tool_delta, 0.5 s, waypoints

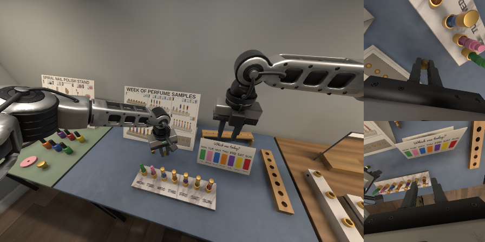R 145 288 270, 0 100 0, 97 0 -23, 32. L -78 473 332, 0 100 1, -93 0 -36, 15. Base. Camera 548, 0 64 76, 100 0 0

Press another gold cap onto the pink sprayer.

R500500500500500500500 L549553433500500501485 B500500500
